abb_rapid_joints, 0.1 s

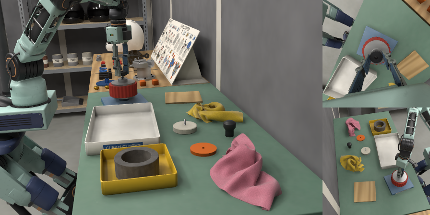R joints 50 46 99 116 -46 79 -75, 388 132 153, -1 0 -100, 65 76 -1, 42. Torso joints 231. Base. Camera 378 -1388 480, 11 94 -31, 99 -12 -4
MoveAbsJ [49.8,45.9,99.1,115.7,-46.0,78.7,-74.9], vmax, fine, tool0;
g_MoveTo 42.5;
Set_torso [230.9];
Set_base [0.0,0.0,0.0];

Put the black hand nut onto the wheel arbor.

MoveAbsJ [49.7,46.0,98.8,115.9,-46.2,78.4,-74.8], vmax, fine, tool0;
g_MoveTo 32.7;
